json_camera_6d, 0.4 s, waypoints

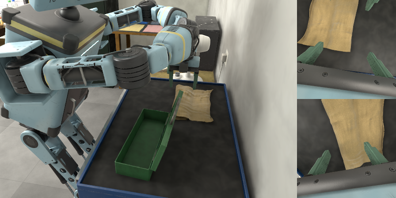R 141 -58 951, 1 85 53, 98 11 -19, 84. L 152 -122 1059, -11 99 6, -97 -12 19, 110. Base. Camera 545, 0 -85 -53
{"right": {"position": [0.141, -0.058, 0.951], "rotation": [0.219, -0.521, 0.825, 0.976, 0.111, -0.189], "gripper": 0.084}, "left": {"position": [0.152, -0.122, 1.059], "rotation": [-0.195, 0.033, -0.980, -0.975, -0.116, 0.190], "gripper": 0.110}, "base": [0.000, 0.000, 0.000]}

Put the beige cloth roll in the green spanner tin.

{"right": {"position": [0.143, 0.004, 0.989], "rotation": [0.228, -0.521, 0.822, 0.974, 0.124, -0.192], "gripper": 0.084}, "left": {"position": [0.152, -0.121, 1.059], "rotation": [-0.195, 0.033, -0.980, -0.975, -0.116, 0.190], "gripper": 0.110}, "base": [0.000, 0.000, 0.000]}
